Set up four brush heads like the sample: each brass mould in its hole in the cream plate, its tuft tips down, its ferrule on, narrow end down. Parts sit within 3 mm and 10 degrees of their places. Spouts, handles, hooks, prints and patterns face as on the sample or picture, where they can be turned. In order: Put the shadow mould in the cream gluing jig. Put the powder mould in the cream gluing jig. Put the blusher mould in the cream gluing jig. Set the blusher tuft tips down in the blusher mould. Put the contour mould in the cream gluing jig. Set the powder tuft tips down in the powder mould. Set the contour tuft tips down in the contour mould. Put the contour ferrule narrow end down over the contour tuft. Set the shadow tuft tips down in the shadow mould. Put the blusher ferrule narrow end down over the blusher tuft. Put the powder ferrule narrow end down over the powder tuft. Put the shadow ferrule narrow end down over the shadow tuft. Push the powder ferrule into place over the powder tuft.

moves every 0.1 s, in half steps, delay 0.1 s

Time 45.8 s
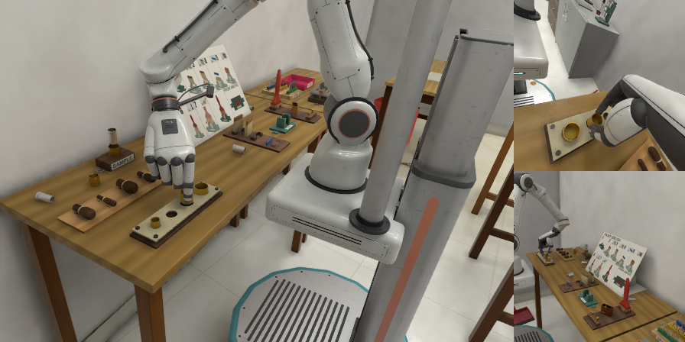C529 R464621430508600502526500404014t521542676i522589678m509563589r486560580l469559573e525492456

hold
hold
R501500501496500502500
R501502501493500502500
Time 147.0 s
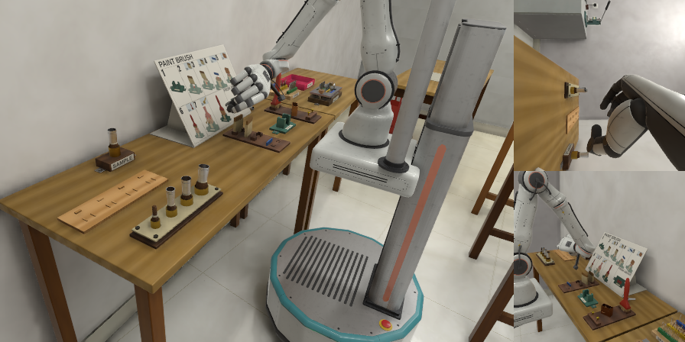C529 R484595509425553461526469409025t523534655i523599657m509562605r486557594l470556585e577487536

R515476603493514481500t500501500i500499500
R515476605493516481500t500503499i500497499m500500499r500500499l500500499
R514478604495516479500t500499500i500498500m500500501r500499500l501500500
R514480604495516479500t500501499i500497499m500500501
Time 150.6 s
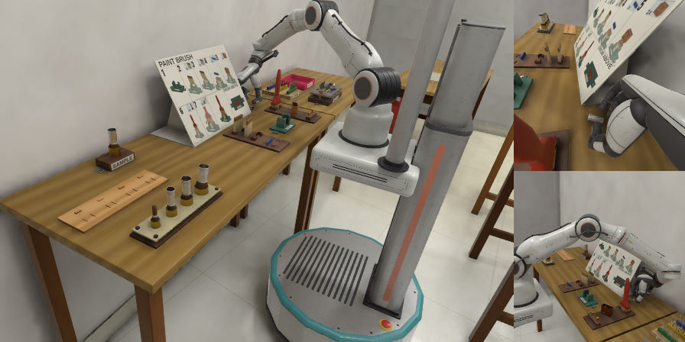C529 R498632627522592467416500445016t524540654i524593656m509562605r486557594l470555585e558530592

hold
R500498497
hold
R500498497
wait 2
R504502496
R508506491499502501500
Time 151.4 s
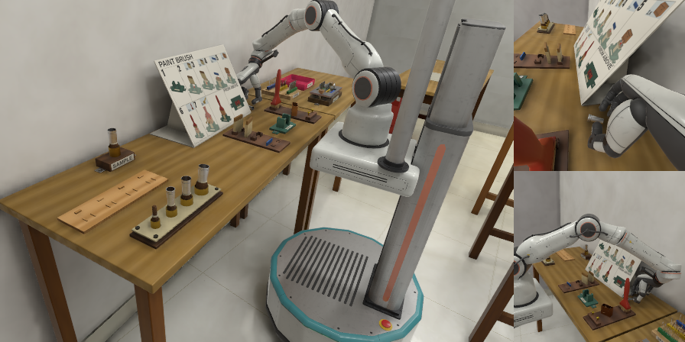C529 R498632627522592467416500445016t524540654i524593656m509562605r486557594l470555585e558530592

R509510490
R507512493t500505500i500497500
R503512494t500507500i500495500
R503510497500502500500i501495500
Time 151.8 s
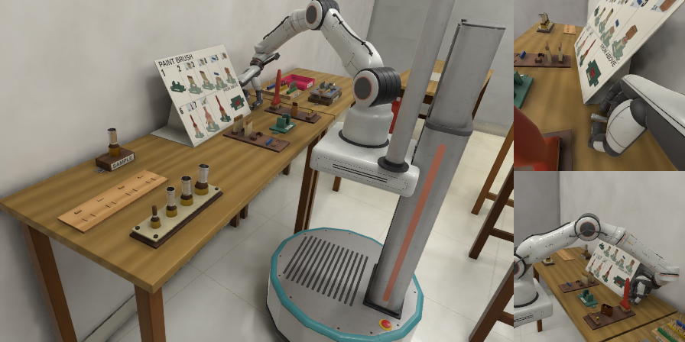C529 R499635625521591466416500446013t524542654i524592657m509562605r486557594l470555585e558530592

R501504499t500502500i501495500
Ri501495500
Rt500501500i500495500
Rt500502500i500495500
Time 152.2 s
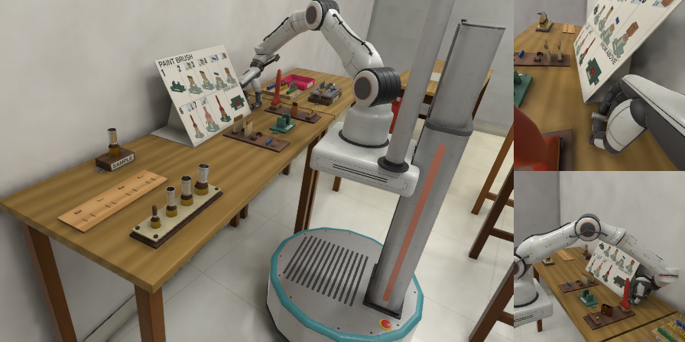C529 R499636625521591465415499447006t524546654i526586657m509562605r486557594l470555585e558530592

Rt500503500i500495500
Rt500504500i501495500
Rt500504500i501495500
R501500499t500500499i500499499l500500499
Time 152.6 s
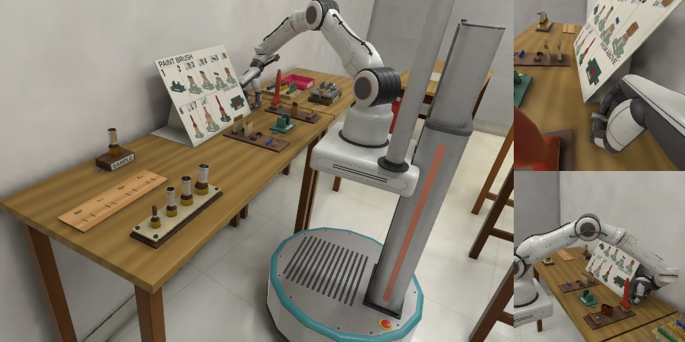C529 R499636625521591465415500447001t524549655i526581657m509562605r486557594l470555585e558530592

Rt500502499i500497498m500500498r500500497l501500497
Rt501504498i501495497m500500495r500500496l501501496
R501498499r500500496l501501496
R502492507t501506498i501494498m500500495r500500496l501501496
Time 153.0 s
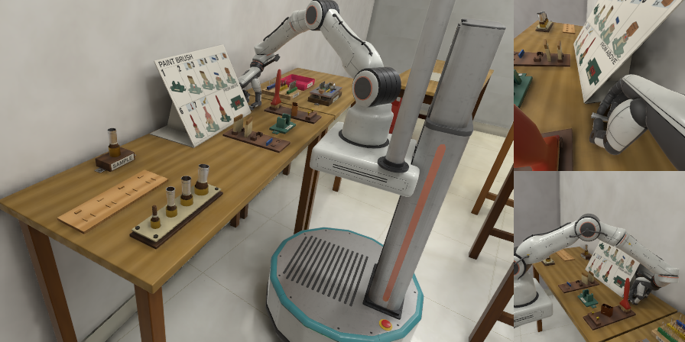C529 R499636625521591465415500447000t525549654i526580656m509562601r486557591l470556582e558530592

R505484518501500501500i500496498m500500496r500500496l501501497
R511472529502502504500t500504499i500498499m500500496r500501496l501501497
R516460539500504506500t500503499m500500496r500501496l500501497
R520450537500504508500m500501497r500501497
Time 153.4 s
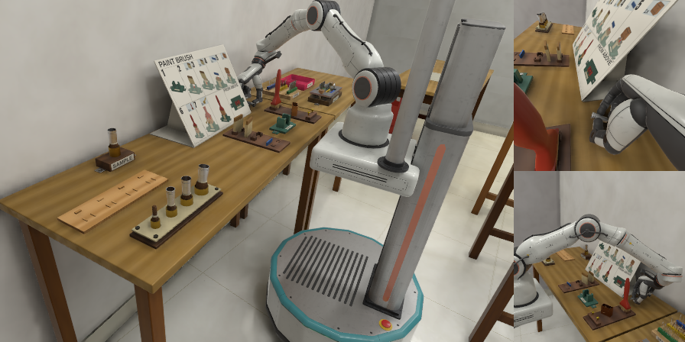C529 R501631630519592466415498448000t525550654i526580657m509562596r486558586l470557577e560530593

R521442530500504508500r499502498
R515432513500506508500
R510422498499506507500
R505414480499504507500
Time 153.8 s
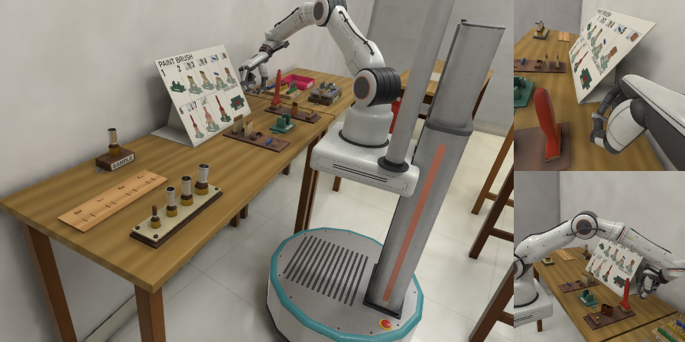C529 R504618636511593466413493451000t525550654i526580657m509563594r486559583l470558576e565526593

R500412465500504508500
R495414449500506508500i500497499
R490422437499506507500t500504498i501496498m500500499r500501499l500500499
R486436426497506506500t500505498i501495498m500501497r500501497l500501498
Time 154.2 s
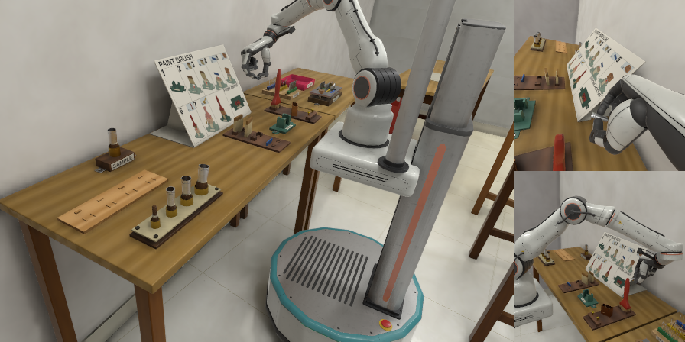C529 R503600628504594466412487455000t525550654i526580657m509563594r486559583l469558576e570513584

R485452416497504506500l500501497
R484468405497504506500t501506497i501494497m500501497r500501497
R482480398499506504500
R481494393497506503500
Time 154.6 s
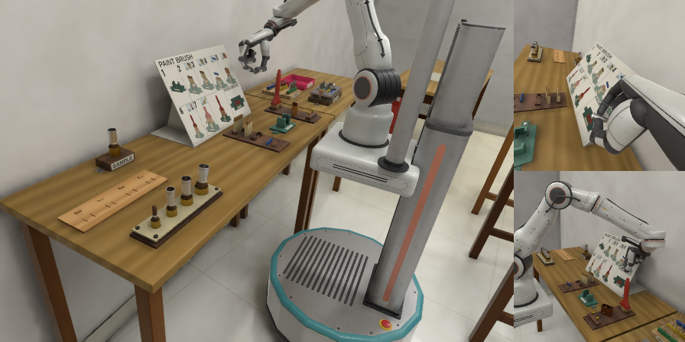C529 R499591609499594466411484458000t525550654i526579657m509564590r486560580l469559573e574500569

R481506393497506503500t500506498m500500499
R482514395
R482520392499504501500
R482524395497506500500
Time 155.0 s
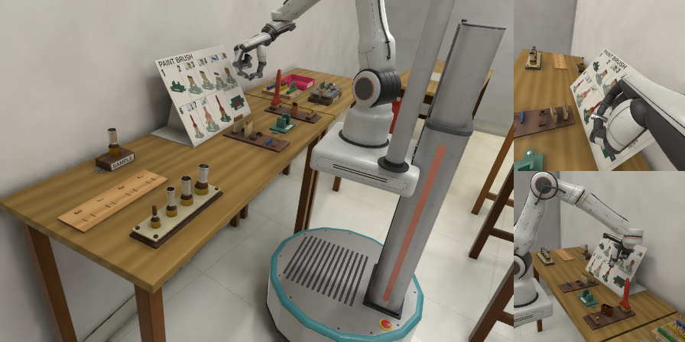C529 R495593585497594465409482462000t525550654i526579657m509564589r486561580l469559573e578491554

R482528395499506499500
R482530398497506497500
R481534396497504497500
R479534398498504496500
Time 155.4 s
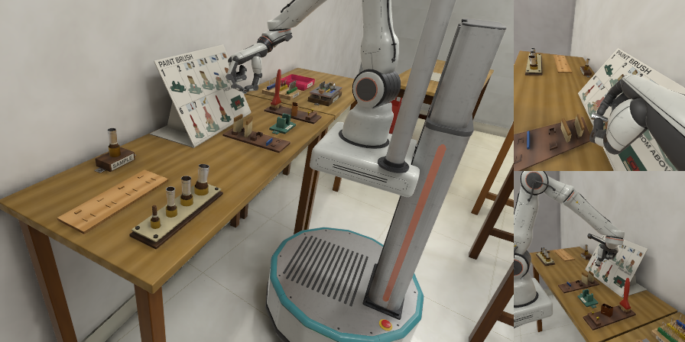C529 R491599562497593464407484466000t525550654i526579657m509564589r486561580l469559573e581488543

R482534400498504496500
R482536400497506494500
R482538400498506493500
R481538399498504493500
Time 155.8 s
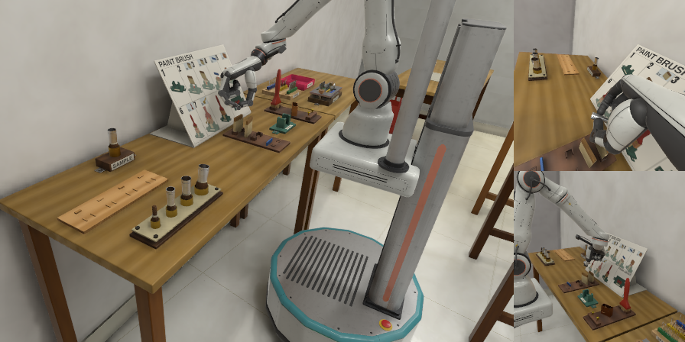C529 R487608540501593463406489469000t525550654i526579657m509564589r486561580l469559573e581486537

R482538400498504493500
R484540402497506492500
R484540402497506492500
R485542400498504493500
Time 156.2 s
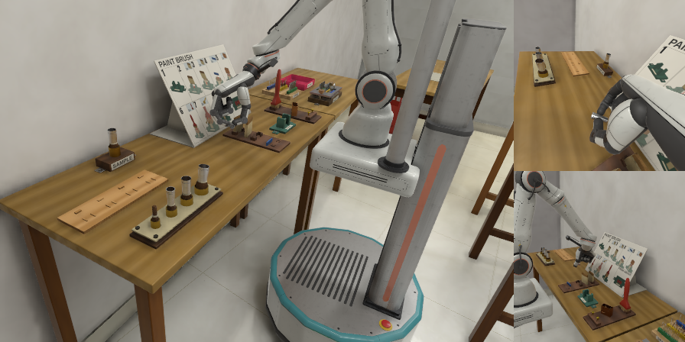C529 R484617518507592462404496472000t525550654i526579657m509564589r486561580l469559573e578487533

R488542403498502496500
R490542407497502497500
R489542414499502499500
R491538427
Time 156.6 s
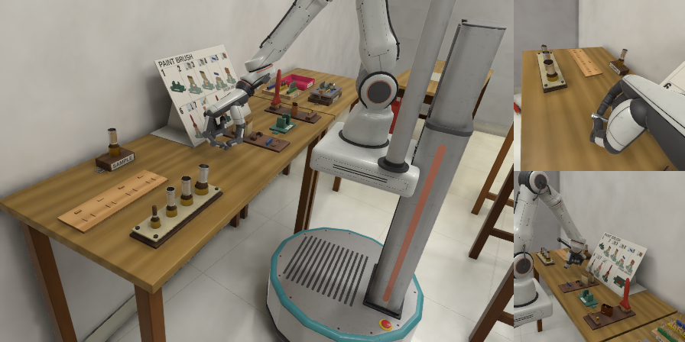C529 R482626497511592461404501473000t525550654i526579657m509564589r486561580l469559573e570489529

R494534444
R497526462
R498520479
R498510490
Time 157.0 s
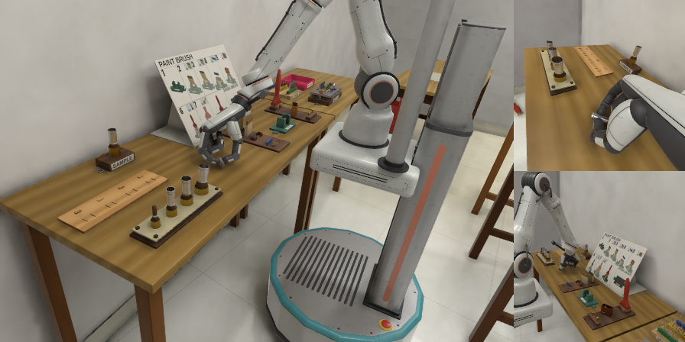C529 R481633486511592462404501473000t525550654i526579657m509564589r486561580l469559573e563491525

Rt501505498i501496499
Rt501503499i500498500m500500502r500500501l501500501
Rm500499503r500499502l501499502
Rm500499504r500499503l501499503
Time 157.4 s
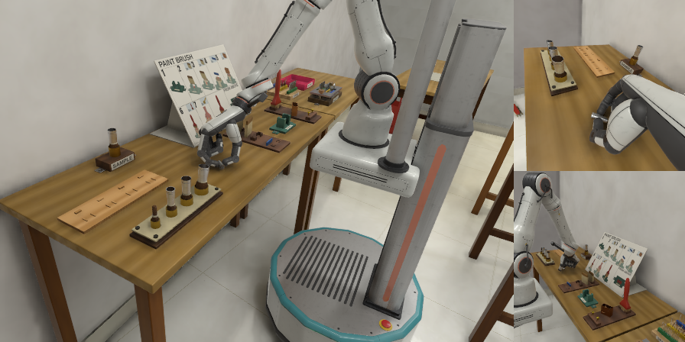C529 R480634486511592461404500473001t525550654i526580658m509564590r486560580l469559573e561492525

Ri501497498m500499503r500499503
hold
R503498503
hold
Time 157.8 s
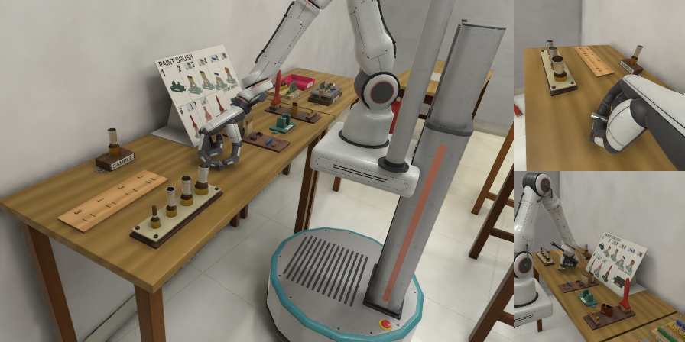C529 R480634486511592461404500474000t525550655i526580657m509563594r486559584l469558576e561492525

hold
hold
R501502501
R501506501
R501506501
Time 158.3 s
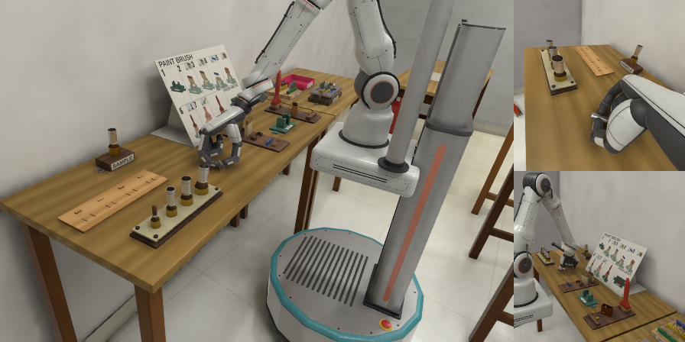C529 R480635486511592461404500473000t525550655i526580657m509563594r486559584l469558576e561492525

R501504501
hold
hold
hold
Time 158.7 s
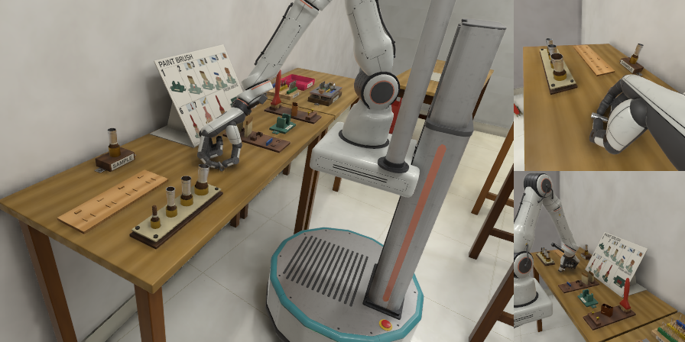C529 R480636486511592461404500474000t525550655i526580657m509563594r486559584l469558576e560493525

R501496501t500502499i500498499m500500501
Rt501500500i500499500m500500501
R501494501t500499500i500501500m500500499
R503494500t500498500i500502500m500500499
R503490500500496503500t500498500i500503500
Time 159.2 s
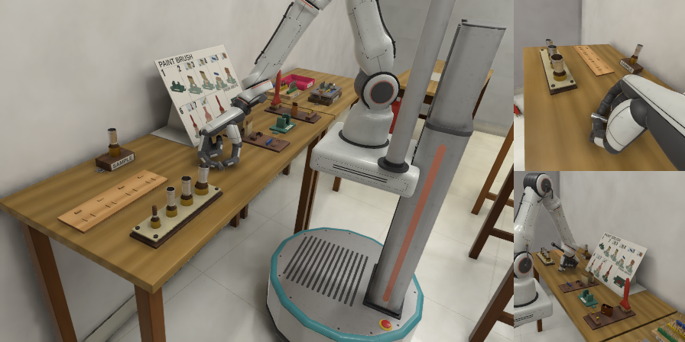C529 R480635486511592461404500474002t525549655i526581658m509563594r486559584l469558576e561492525

R501488501500490506500t500497500i500503500
R501488501502482510500t500492500i499509499m500499505r500499503l500499502
R501490499503472511500t499492500i498510499m500499508l500500504
R501492499503466511500t499495500m500500509l500500504
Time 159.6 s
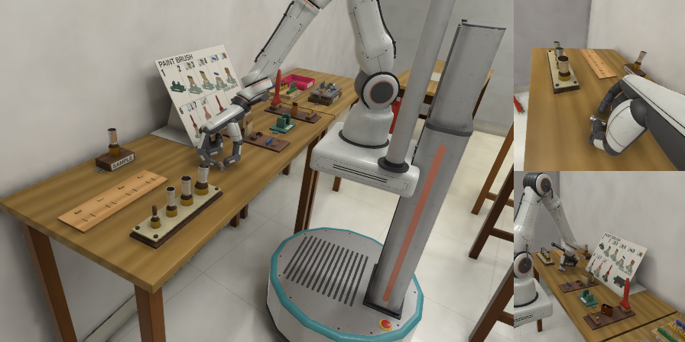C529 R480633486510593464407495463010t525543655i526588657m509562596r486558585l469557577e561492525

R501492501503466511500m500500506r500500503l500500504
R501492501503466511500m499500504
R501492499503466511500r500500503l500500502
R501494499503466511500r500500503l501499502
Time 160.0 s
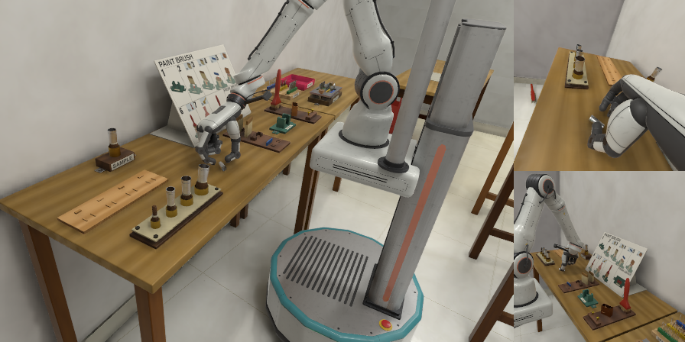C529 R480632486510595470421489440016t524540655i524593657m509561604r486558589l469557582e559493527

R503494500502464510500
R501492501502466510500r500500503
R503492500503466511500r500499502l501499501
R503494497505466510500m500501501r500499502
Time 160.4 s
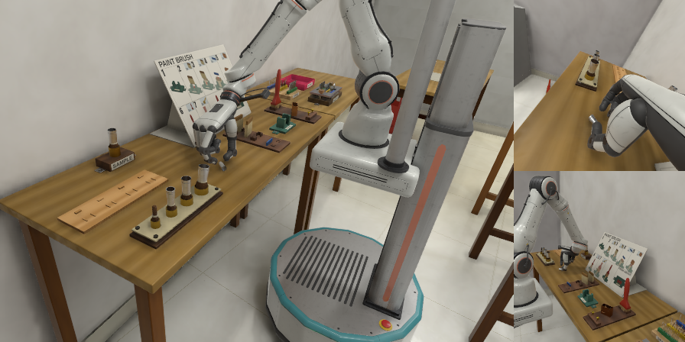C529 R480631486510596475440485421016t524540655i524594657m508561605r486558592l470556583e555495528

R501494499505464510500
R503492500505464510500l500500501
R503494500505466510500
R501494499505466510500
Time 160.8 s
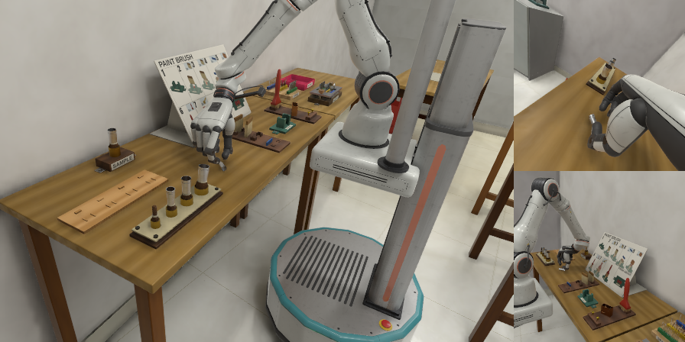C529 R480629486508598481465485407017t524540655i524594657m509562605r486557594l470556585e552497527

R503494500505466507500
R504492498505464507500
R504494498506464508500
R503494500506466508500
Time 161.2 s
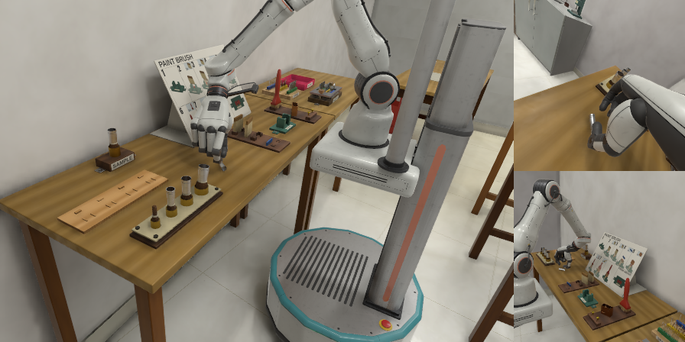C529 R480628485506599487493487401017t524540655i524594657m509562605r486557594l470556585e549499526

R503494500506466508500
R501494499507466507500
R503494497507464507500
R504494498506464505500
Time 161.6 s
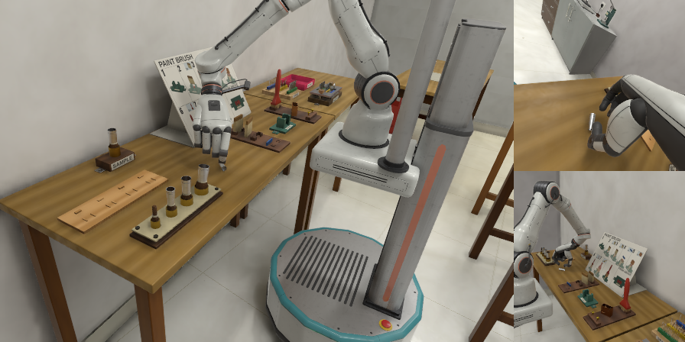C529 R480628485502600493520493402017t524540655i524594657m509562605r486557594l470556585e547501524

R504494498506464505500
R503494500509466505500
R503494500509466505500
R504496498509464502500
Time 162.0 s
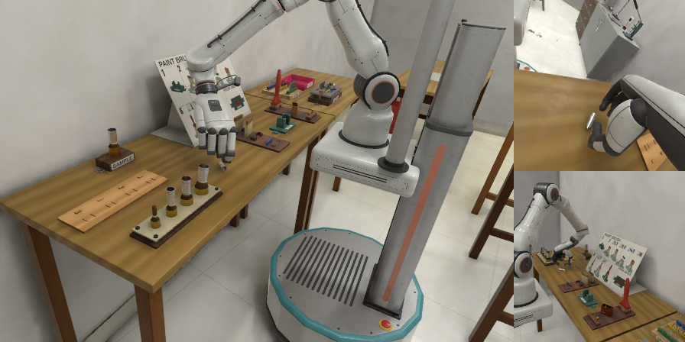C529 R480627485499600499546500411017t524540655i524594657m509562605r486557594l470556585e545502521

R504498498509464502500
R504500498509464502500
R504500498510464501500
R504502498510464501500
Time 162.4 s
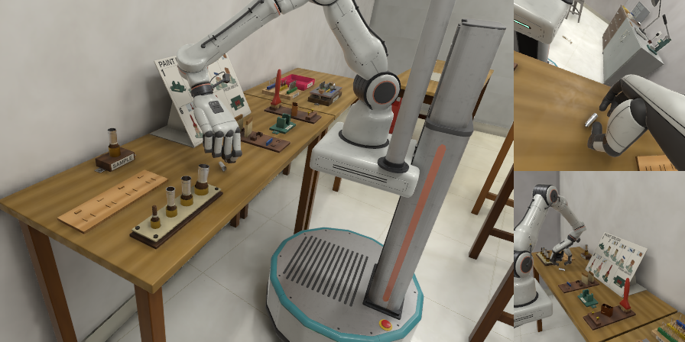C529 R481626485496600504569506428017t524540655i524594657m509562605r486557594l470556585e542504517

R503502497510466501500
R501502499511466499500
R504504498511466499500
R504502498511464499500
